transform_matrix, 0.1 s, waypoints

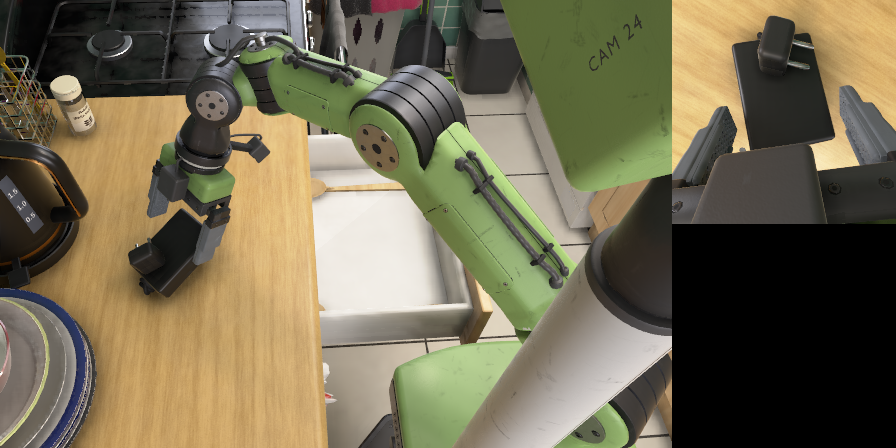R 306 464 243, -23 35 -91, 75 65 6, 94. Camera -172 302 906, 58 -7 -81, -8 -100 3
matrix: -0.618 0.753 -0.225 0.306 0.671 0.655 0.348 0.464 0.410 0.064 -0.910 0.243; gripper: 0.094

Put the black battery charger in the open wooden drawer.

matrix: -0.619 0.753 -0.224 0.297 0.670 0.654 0.351 0.474 0.410 0.067 -0.909 0.213
